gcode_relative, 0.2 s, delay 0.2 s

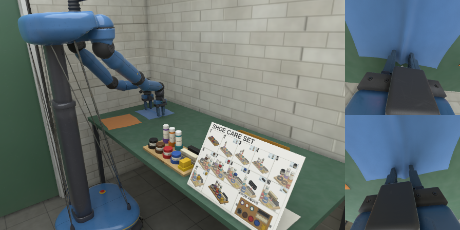R 602 49 14, 0 -1 -100, 100 -6 0, 35. L 615 252 14, 0 0 -100, -100 6 0, 35. Base. Camera -472 -1523 680, 57 75 -33, 79 -61 -3

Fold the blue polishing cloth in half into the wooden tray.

T1 G91 G1 X0.0 Y0.0 Z0.0 A0.0 B0.0 C0.0 S26.3
T2 G91 G1 X0.3 Y0.0 Z-0.5 A0.0 B0.0 C0.0 S25.3
